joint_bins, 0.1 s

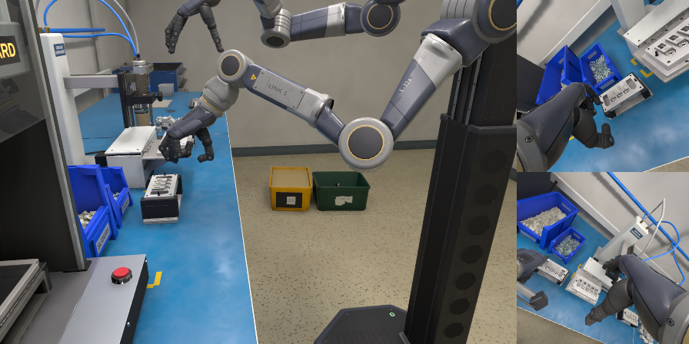R joints 24 86 -56 84 51 -99 45, 586 -112 365, 0 0 -100, 100 0 0, 96, tips 15 -12 123, 21 106 124, 4 106 125, -13 107 122, -28 104 102. L joints 5 44 -39 76 7 -79 34, 611 57 125, 0 -1 -100, -100 -1 0, 26, tips 16 -19 107, 16 -76 107, 6 -44 74, -10 -40 66, -21 -40 59. Torso joints 667. Camera 541 852 413, -10 -92 -37, -99 11 -1

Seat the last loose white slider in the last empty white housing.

128 128 128 128 128 128 128 255 128 128 128 128 128 128 128 128 128 128 128 128 128 128 128 128 127 128 129 128 127 128 69 128 128 128 128 128 128 128 128 128 128 128 128 128 128 128 128
